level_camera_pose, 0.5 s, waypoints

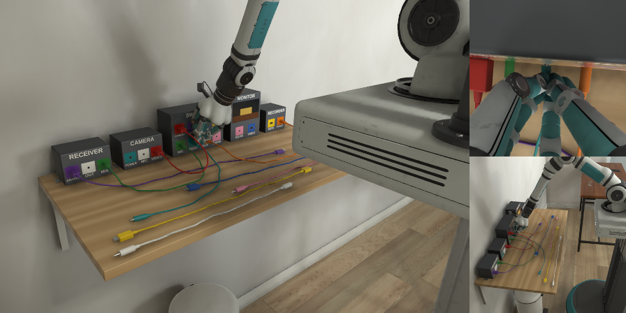R -102 360 1034, -46 85 24, 85 50 -16, 7, tips 0 -8 148, 7 0 150, 13 10 152, -1 10 151, -10 1 149. Base. Camera 1336, 0 38 93, 100 -1 0
R475590509454585524585550484007t500500500i500500500m500500500r500500500l500500500 B500500500

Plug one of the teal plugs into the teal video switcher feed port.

R474590509454585524585551484022t500490498i510500498m503502494r490504493l491496498
